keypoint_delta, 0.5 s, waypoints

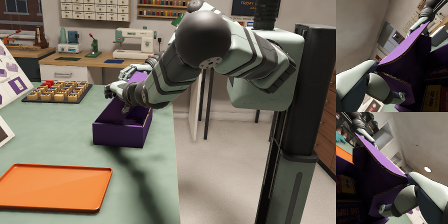R -127 302 1040, -41 80 -44, -63 -60 -50, 53, tips 13 6 104, 18 72 105, 3 71 105, -11 72 103. L -141 302 849, -32 80 50, 56 59 -58, 53, tips 13 -6 104, 18 -73 105, 3 -71 105, -11 -73 103. Base. Camera 442, 2 36 93, 100 -5 0

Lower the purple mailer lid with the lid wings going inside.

R529535500452482501475473504t501501500i500497501m500500500r500500500 L528533495454486505475477499t500499501i500503501m500500500r500500500 B500500500
